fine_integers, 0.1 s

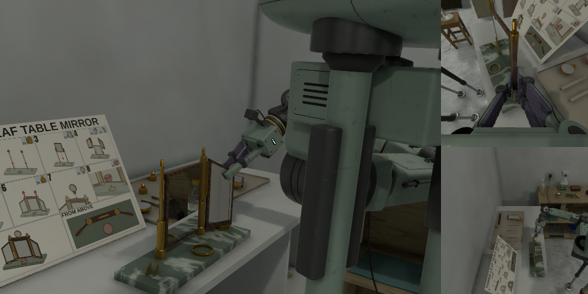R 586 -88 160, 3 79 -61, 100 -4 0, 7. Base. Camera -202 530 428, 78 -59 -21, -59 -81 5
58583,-8785,15963,-17100,-16526,-8421,740,0,0,0

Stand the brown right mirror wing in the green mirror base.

58555,-8882,15463,-17094,-16526,-8415,0,0,-22,0
